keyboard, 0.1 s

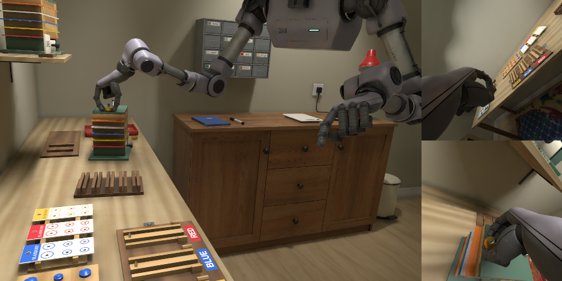R -351 207 1165, 0 100 1, -99 0 14, 29, tips 15 25 124, 22 68 125, 5 69 125, -11 40 61, -27 38 55. L 284 176 646, -10 85 -51, 83 36 44, 0, tips 32 -78 94, 26 -110 121, 5 -40 64, -11 -38 59, -27 -36 54. Base. Camera 396, 1 26 97, 100 -5 0

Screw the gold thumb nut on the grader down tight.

R> d1 q12
